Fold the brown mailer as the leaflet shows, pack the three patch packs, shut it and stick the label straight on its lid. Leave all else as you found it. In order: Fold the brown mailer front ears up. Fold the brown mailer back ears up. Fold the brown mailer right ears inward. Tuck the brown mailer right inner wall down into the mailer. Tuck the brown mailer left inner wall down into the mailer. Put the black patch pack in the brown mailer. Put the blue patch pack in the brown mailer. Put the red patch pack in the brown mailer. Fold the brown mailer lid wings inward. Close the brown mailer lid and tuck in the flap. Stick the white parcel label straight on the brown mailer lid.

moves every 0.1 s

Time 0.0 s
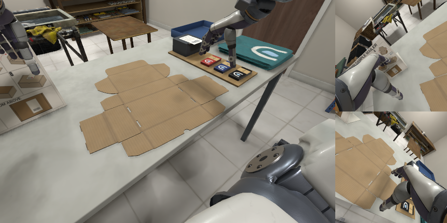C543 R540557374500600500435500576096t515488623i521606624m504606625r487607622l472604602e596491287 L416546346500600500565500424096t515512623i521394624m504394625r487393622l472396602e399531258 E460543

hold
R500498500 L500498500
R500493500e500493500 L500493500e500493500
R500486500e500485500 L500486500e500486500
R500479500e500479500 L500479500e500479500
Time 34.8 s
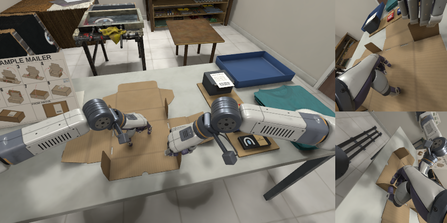C545 R511624321497598517402500482001t518534606i518558608m506543574r490540566l479539560e615578303 L475634346501600501423501436050t515499624i514411625m506456574r491460566l479461559e389581282 E488546

Rt500503500i501495500 L498519499t500498501
Rt500504500i501495500 L498520499t500497501i501496500
R499500503i501496500 Lt500496501
R499498505t500500499 Lt500495501i501494500
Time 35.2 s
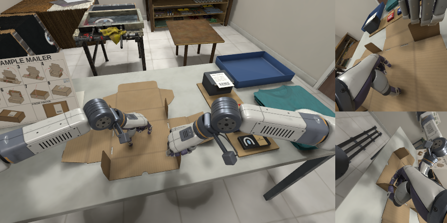C545 R511624321497598517402500482000t518537607i519553609m506543575r490540566l479539560e615578303 L475634346501600501423501436050t515500624i515412625m506456574r491460566l479461559e389580283 E488546

R498495509t501507495i501492494m500500498r500500498l500500498
R498494512t502515489i503485488m500500497r500500497 Lt500494501i501493500
R497493515t503521485i505481484m500500497l501500497
R497494518t503520486m500500497r500500497 Lt500494501i501492500
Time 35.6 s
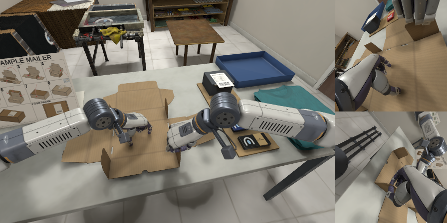C545 R510621324497599517402500482000t518538606i519552608m506543572r490540564l479539558e614578305 L475634346500600501423501436050t515499624i515412625m506456574r491460566l479461559e389580283 E488546

R497495522t503522486i505480484m500500497r500500497l501501497e495495508 Lt500494501
R497499527500501500500m500500497r500500497 Lt500494501i501492500
R496502530m500500497r500500497l500500498 Li501493500
R496506531m500500497r500500497l500500498 Lt501492501i501506501r500499499
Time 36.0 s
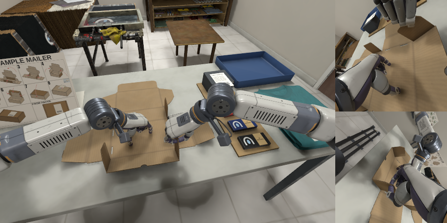C545 R509619333496598517401499483000t518538606i519552608m507543568r490540561l479540555e611577308 L475634346500600500423500436052t514498625i515406626m506456574r491460566l479461559e389580284 E488546

R495510531 Lt502482500i501519500m500500497r500500498l500500498
R496514530m500500497r500501497l500501498 Lt502468497i502534497r500500497
R496517527 Lt504456493i504545493m500500497r500500497l501500497
R497518524 Lt504459494i504538494m500500497r500500497
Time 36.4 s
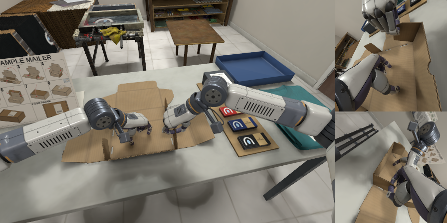C545 R507621343496598518401499483000t518538606i519552607m507544565r491541557l479541552e607578311 L475634346500600501423501436034t514490625i515426625m506456571r491460563l479461557e389580284 E488546

R497519521t503522485m500501498r499501499l500501499 Lt503474496i502515497m500500497r500500497l501499497
R499519518 Lt501517500i497465504m500500502r500500502l500500502
R500517515 Lt501526501i497463505m500499503
R500515511m500501499r500502499l500500499 Lt500531501i497468503l500500503
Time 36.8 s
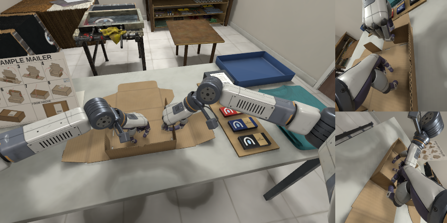C545 R506625349496598517401499483000t518538606i519552607m507544563r490542557l478542552e604580312 L475634346500600500423500436022t515481623i517432624m506456571r491460563l479461558e389580284 E488546

R499513508t502517489i503484489r500501499 Lt500530499i498471500m500500503r499500502l500500502
R498510505t500506497i501494497r500500499 Lt501528498i499473499
Rt500499500i500501500m500499501r500499501l500500501 Lt501524497i499478497
Rt500497500i500503500r500499501 Lt502520497i500501500r500500501
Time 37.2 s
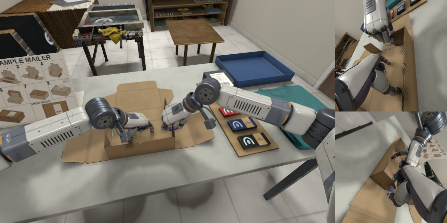C545 R505628350496598517401499483000t518537606i519552607m507545563r490542556l478542551e602581313 L475634346499600500423499436058t515501624i515400624m506456574r490460565l479461559e389580284 E488546

Rt500494501i500505500 Li500509501
Rt500493500i499510500m500499505r500500503l501498502 Lt501506498i501513502
Ri499507500r500499504l500499503 Lt500499500i501514503
Rt500501500m499500511l501498506 Lt500495501i501516503
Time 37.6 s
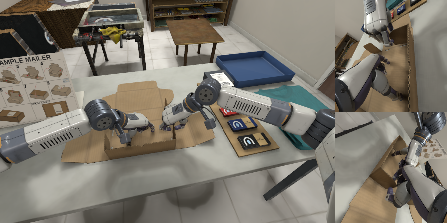C545 R505628351496598518401499483006t518531606i519561607m507543565r490541559l478540553e602581312 L475635346501600501423502436071t516514622i514399623m506456574r490460566l479461560e389581283 E488546

Rm499500510r500499506 Lt501491502i501518503
Rm500501510l501499504 Lt500488502i501520502
Rm500501508r500500504 Lt500485501i502522502
Rm500502508 L495517498t499483501i502523502
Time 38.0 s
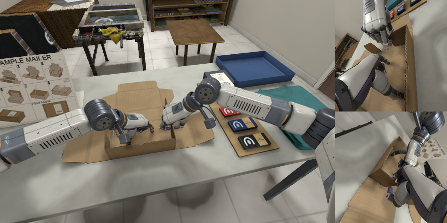C545 R505627351496598518401499483004t518533606i518561607m506543574r490540565l479539559e603581313 L475634346501600501423501436067t517511622i514401624m506456574r490460566l479461560e389581283 E488546

Rl500500501 Li502523501
Rr500500501 Lt498486501i502522501
Rt500499500 Lt498488501i502521501
R501504498 Lt498488501i502520501
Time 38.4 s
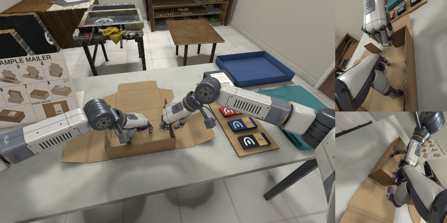C545 R505627351496598518401499484004t518533606i518562607m506544577r490540566l478539560e603581313 L475634346501600501423502436056t516504623i515409625m506456574r490460566l479461560e389581283 E488546

R501499498t499498500i499501500m500501503 Lt498488501
R500489499m500500502 Lt498489501
R499479502t500497500i499503500
R497471513 Lt499491500i501514500
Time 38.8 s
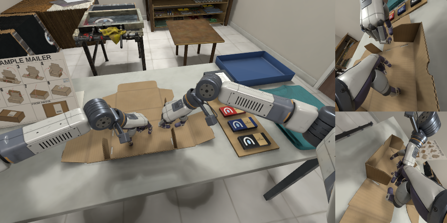C545 R506622351497598517401499483007t517531606i518563608m506544579r490540566l478539560e603579313 L475634346501600501423502436050t514500624i515413626m506456574r490460566l479461560e389581283 E488546

R495470526t500497500i499503500m500499498 Lt499490500
R492478541i500501500e479488518 Li501512500
R491489551t500497500i500502500m500499498 Lt500490500i501511500
R490496556t500498500m500499498 Lt501490501
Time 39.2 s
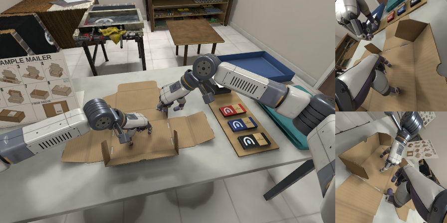C545 R503612364497598517401500483011t517528606i518566608m506544577r490540566l478539560e595575320 L475634346501600501423502436049t513498624i515414626m506456574r490460566l479461560e389581283 E488546

R490498555t500498500i500502500m500500498 Lt501490501i501509501
R492500547m500500498 Lt501489501
R493503539 Li500507501
R496508525m500500499 Lt501488501i500506500
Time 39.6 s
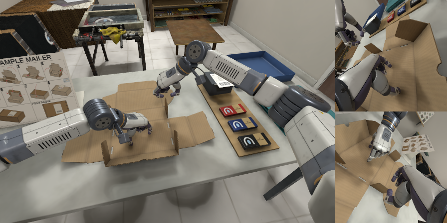C545 R500612382497599517401499483014t517527606i517568608m506543575r490540566l478539560e582574326 L475634346501600501423502436048t514498624i515414626m506456574r490460566l479461560e389581283 E488546

R498512512 Li500506500
Lt502488501i501505500
R500506503 Li500504500
Li500503500
